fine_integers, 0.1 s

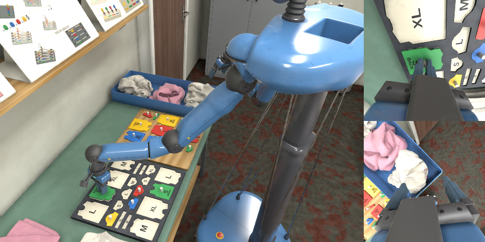R 517 -308 227, 41 -9 -91, -21 -98 0, 94. L 448 632 45, 0 0 -100, -100 -6 0, 11. Base. Camera -355 1058 1105, 51 -60 -62, -75 -66 2
51723,-30799,22728,30082,-3154,6671,9400,44774,63167,4453,22830,-21523,-3,1097,0,0,0

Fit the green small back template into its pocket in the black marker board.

51715,-30825,22724,30084,-3155,6672,9400,44788,63173,3817,22881,-21517,24,13,4,-2,0
